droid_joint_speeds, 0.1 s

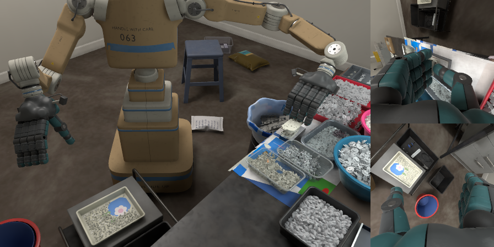R joints 37 29 103 40 -101 35, 643 -251 778, 43 22 -88, 89 -26 37, 156, tips 0 -96 181, 43 93 184, 14 93 184, -14 93 184, -43 93 184. L joints 1 83 64 133 -71 -82, 496 628 791, 51 -52 -68, -49 48 -73, 1, tips 0 16 179, 43 -11 183, 14 -11 183, -14 -11 183, -43 -11 183. Torso joints 324. Camera 1357 188 1457, -78 1 -63, 1 100 0

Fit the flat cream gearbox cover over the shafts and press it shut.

[0.00, 0.00, 0.00, 0.00, 0.00, 0.00, 0.00, 0.000, 0.000, 0.000, 0.000, 0.000, 0.000, 0.000, 0.000, 0.000, 0.000, 0.000, 0.000, 0.000, 0.000, 0.000, 0.00, 0.00, 0.00, 0.00, 0.00, 0.00, 1.00, 0.000, -0.017, -0.011, 0.000, 0.000, 0.000, 0.000, 0.000, 0.000, 0.000, 0.000, 0.000, 0.000, 0.000, 0.000, 0.000]
